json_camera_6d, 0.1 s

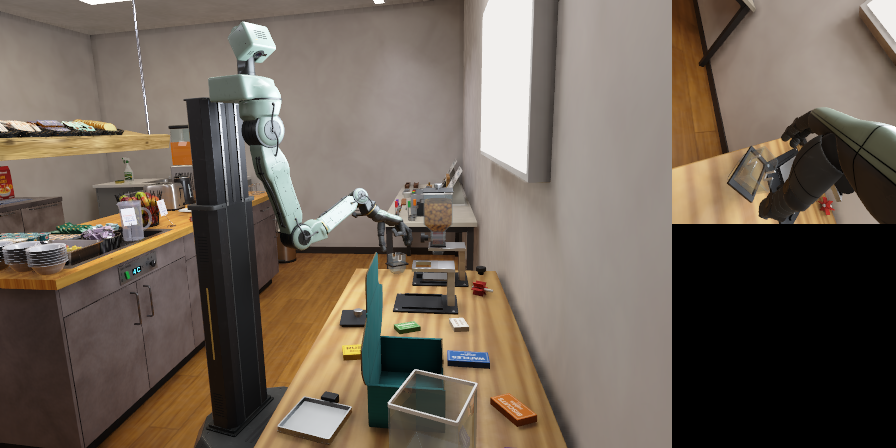R 255 90 2000, 26 96 -8, 90 -21 37, 98, tips 20 -2 149, 30 115 150, 8 115 150, -14 49 80. Base. Camera 607, -4 -98 -19
{"arm": {"position": [0.255, 0.090, 2.000], "rotation": [-0.344, 0.168, 0.924, 0.902, -0.213, 0.375], "gripper": 0.098, "thumb": [0.020, -0.002, 0.149], "index": [0.030, 0.115, 0.150], "middle": [0.008, 0.115, 0.150], "ring": [-0.014, 0.049, 0.080]}, "base": [0.000, 0.000, 0.000]}

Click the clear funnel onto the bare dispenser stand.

{"arm": {"position": [0.258, 0.091, 2.004], "rotation": [-0.344, 0.166, 0.924, 0.901, -0.218, 0.375], "gripper": 0.098, "thumb": [0.020, -0.002, 0.149], "index": [0.031, 0.114, 0.150], "middle": [0.008, 0.114, 0.150], "ring": [-0.014, 0.049, 0.080]}, "base": [0.000, 0.000, 0.000]}
